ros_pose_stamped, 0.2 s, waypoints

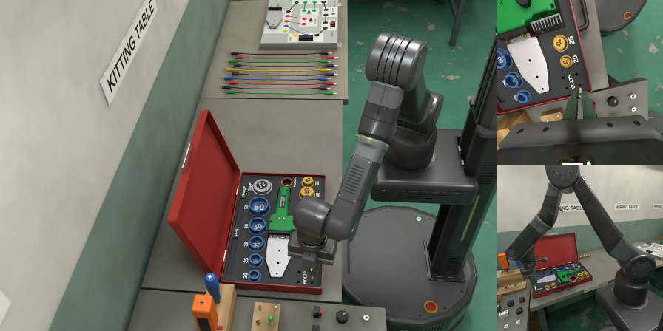R 336 443 93, 0 0 -100, -98 18 0, 8. Base. Camera 313 1118 1191, 15 -68 -72, -99 -12 -9
pose: {position: {x: 0.3358, y: 0.4427, z: 0.0928}, orientation: {x: -0.641, y: 0.768, z: -0.002, w: 0.001}}
gripper: {position: 0.0084}
base: {forward: 0.0000, left: 0.0000, turn_left: 0.000}

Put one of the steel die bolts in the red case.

pose: {position: {x: 0.3358, y: 0.4445, z: 0.0830}, orientation: {x: -0.641, y: 0.768, z: 0.001, w: 0.002}}
gripper: {position: 0.0004}
base: {forward: -0.0001, left: 0.0001, turn_left: 0.000}
